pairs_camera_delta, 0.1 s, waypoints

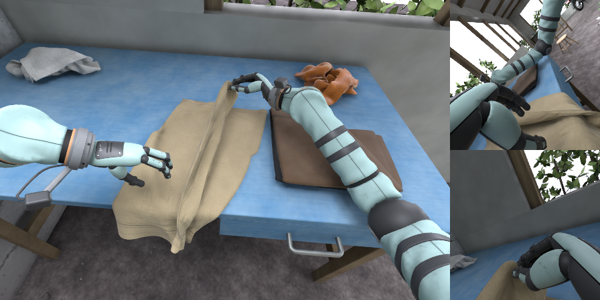R 23 -170 586, -96 10 27, 7 -81 58, 0, tips 17 37 103, 18 48 106, 8 47 105. L -139 53 414, 29 55 78, -93 37 9, 43, tips 12 -12 105, 18 -67 106, 3 -67 105. Base. Head -9 34. Camera 1243, 4 -64 -76

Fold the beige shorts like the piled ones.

R: position x=+0 y=+0 z=+1 rotation rx=-0.1 ry=+0.2 rz=-0.3 thumb thumb_x=+2 thumb_y=+33 thumb_z=-23 index index_x=-2 index_y=-27 index_z=-15 middle middle_x=-4 middle_y=-13 middle_z=-8 | L: position x=-20 y=-48 z=+52 rotation rx=+2.9 ry=+9.3 rz=-8.0 grip=+8 thumb thumb_x=+0 thumb_y=+5 thumb_z=+0 index index_x=+0 index_y=-4 index_z=+0 middle middle_x=+0 middle_y=-4 middle_z=+0 | base forward=+0 left=+0 turn_left=+0.0 | head pan=+0.4 tilt=+0.1
